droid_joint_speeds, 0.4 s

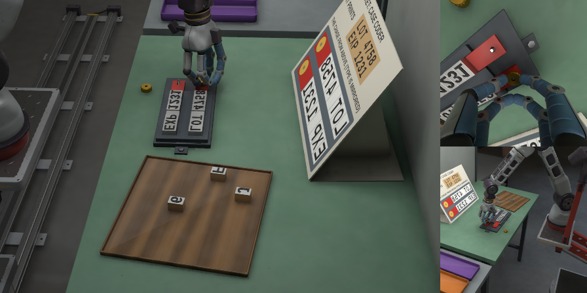R joints -30 28 116 -14 32 -17, 753 227 41, 13 -7 -99, 52 85 1, 18, tips 18 -17 146, 18 17 146, -18 4 141, -18 -5 141. Torso joints 355. Camera 857 -1201 927, -4 80 -60, 100 5 -1

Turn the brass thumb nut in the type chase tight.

[-0.01, 0.03, -0.07, 0.02, 0.19, 1.11, 0.98, 0.000, 0.000, 0.000, 0.000, 0.000, 0.000, 0.000, 0.000, 0.000, 0.000, 0.000, 0.000, 0.000]
